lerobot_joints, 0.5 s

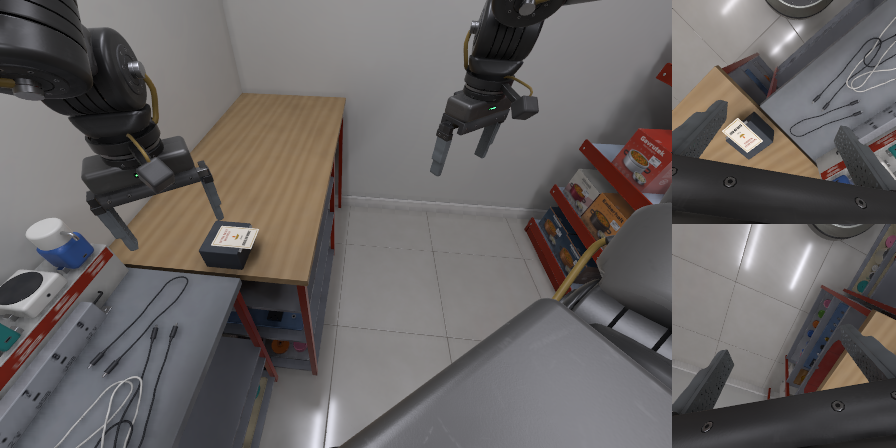R joints -15 132 15 113 -68 34 132, 412 -483 378, -1 0 -100, 0 100 0, 110. L joints 144 -8 -137 96 -29 48 -163, 500 14 377, -1 0 -100, 0 100 0, 110. Torso joints 842. Base. Head -30 45. Camera 127 -42 679, 60 -35 -71, -50 -86 0
{"right_j1.pos": -15.3, "right_j2.pos": 131.7, "right_j3.pos": 15.4, "right_j4.pos": 113.3, "right_j5.pos": -67.8, "right_j6.pos": 34.4, "right_j7.pos": 131.8, "right_grip.pos": 100, "left_j1.pos": 143.5, "left_j2.pos": -7.6, "left_j3.pos": -137.5, "left_j4.pos": 95.9, "left_j5.pos": -28.8, "left_j6.pos": 47.9, "left_j7.pos": -162.7, "left_grip.pos": 100, "t1.pos": 842.1, "forward.pos": 0.0, "left.pos": 0.0, "turn_left.pos": 0.0, "pan.pos": -30.3, "tilt.pos": 45.3}

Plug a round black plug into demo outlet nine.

{"right_j1.pos": -14.7, "right_j2.pos": 131.6, "right_j3.pos": 15.5, "right_j4.pos": 114.0, "right_j5.pos": -68.0, "right_j6.pos": 34.3, "right_j7.pos": 132.2, "right_grip.pos": 100, "left_j1.pos": 144.0, "left_j2.pos": -7.1, "left_j3.pos": -137.3, "left_j4.pos": 96.8, "left_j5.pos": -28.8, "left_j6.pos": 47.5, "left_j7.pos": -162.5, "left_grip.pos": 100, "t1.pos": 842.2, "forward.pos": -0.4, "left.pos": 0.0, "turn_left.pos": 6.6, "pan.pos": -30.3, "tilt.pos": 45.4}
